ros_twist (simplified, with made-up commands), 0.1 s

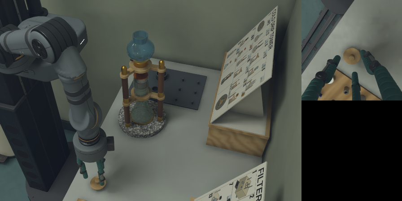R 354 -274 826, -1 0 -100, 12 99 0, 58. Camera 726 -842 1852, -21 67 -72, 95 30 0

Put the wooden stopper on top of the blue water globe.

twist: {linear: {x: 0.004, y: 0.010, z: -0.099}, angular: {x: 0.00, y: 0.00, z: 0.00}}
gripper: {position: 0.034}
